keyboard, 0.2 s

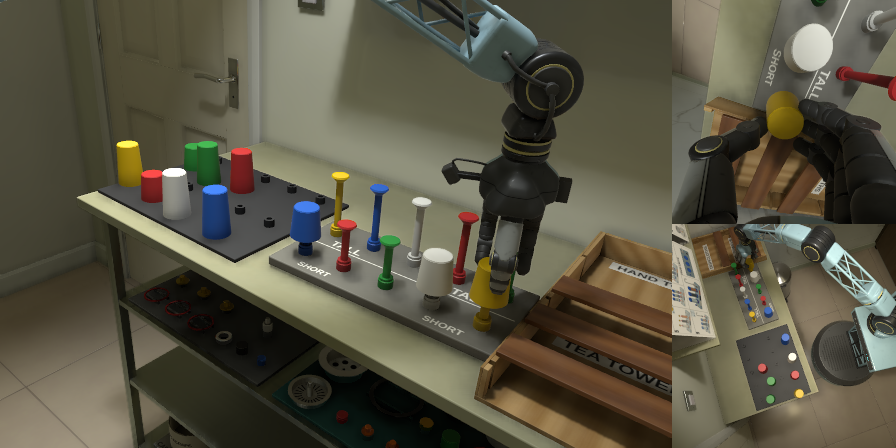R 266 407 712, 3 100 6, 33 -7 94, 41, tips 0 -32 176, 30 27 177, 0 32 178, -30 25 177. Camera 540, 3 44 90, 100 -6 0

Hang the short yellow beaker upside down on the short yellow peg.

> f12 x15 thumb 0 -2 0 middle 0 3 0
